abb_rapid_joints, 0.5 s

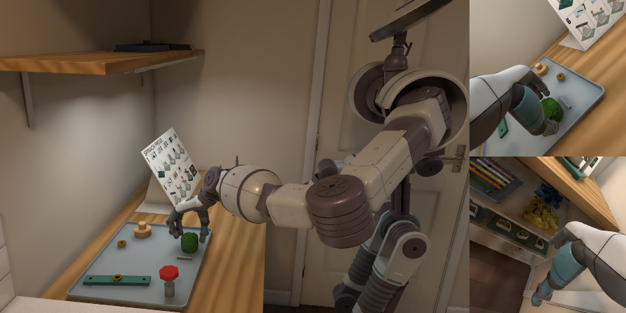R joints -40 20 15 132 13 -55 13, 232 -385 752, -10 -6 -99, 99 -14 -9, 119, tips 21 -14 152, 30 130 154, 6 130 155. L joints 71 53 -84 107 42 -51 48, 675 186 922, 1 0 -100, -95 31 -1, 67, tips 22 -14 153, 30 -101 154, 6 -103 154. Torso joints 564. Base. Camera 454 1233 1555, 7 -95 -31, -100 -8 3
T_ROB_R: MoveAbsJ [-40.2,19.8,14.6,131.7,12.8,-54.9,13.5], vmax, fine, tool0;
T_ROB_R: g_MoveTo 119.0;
T_ROB_R: Set_thumb [21.4,-13.6,151.9];
T_ROB_R: Set_index [29.9,129.6,153.6];
T_ROB_R: Set_middle [5.8,130.3,154.5];
T_ROB_L: MoveAbsJ [70.9,53.2,-84.2,106.6,42.0,-51.3,48.4], vmax, fine, tool0;
T_ROB_L: g_MoveTo 67.5;
T_ROB_L: Set_thumb [21.6,-14.2,153.4];
T_ROB_L: Set_index [29.5,-101.0,154.5];
T_ROB_L: Set_middle [5.7,-103.1,154.5];
Set_torso [563.8];
Set_base [0.0,0.0,0.0];

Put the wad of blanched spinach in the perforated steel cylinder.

T_ROB_R: Set_thumb [21.2,-13.5,151.9];
T_ROB_R: Set_index [30.0,129.5,153.6];
T_ROB_R: Set_middle [5.7,130.2,154.5];
T_ROB_L: MoveAbsJ [70.4,53.1,-84.2,106.3,41.4,-50.9,48.6], vmax, fine, tool0;
T_ROB_L: g_MoveTo 59.9;
T_ROB_L: Set_thumb [21.5,-18.8,153.4];
T_ROB_L: Set_index [29.5,-96.4,154.5];
T_ROB_L: Set_middle [6.0,-97.1,154.5];
Set_base [0.0,0.1,0.0];
